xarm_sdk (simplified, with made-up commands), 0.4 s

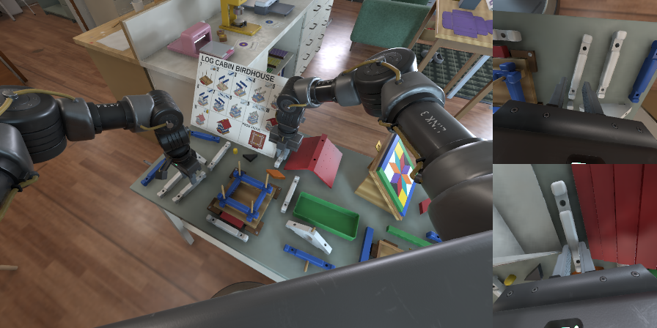R 605 -262 32, 0 0 -100, -66 -75 0, 17. L 545 95 73, 0 0 -100, 77 64 0, 30. Base. Head -12 54. Camera 122 -15 691, 58 -12 -81, -21 -98 0
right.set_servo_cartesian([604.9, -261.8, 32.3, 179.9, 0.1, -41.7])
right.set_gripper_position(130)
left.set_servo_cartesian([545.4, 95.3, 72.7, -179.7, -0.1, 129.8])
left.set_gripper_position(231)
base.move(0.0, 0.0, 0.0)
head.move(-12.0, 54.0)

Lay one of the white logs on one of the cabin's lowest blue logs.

right.set_servo_cartesian([581.4, -243.5, 110.5, 179.9, 0.0, -41.7])
right.set_gripper_position(69)
left.set_servo_cartesian([545.1, 95.3, 72.9, -179.7, -0.1, 129.8])
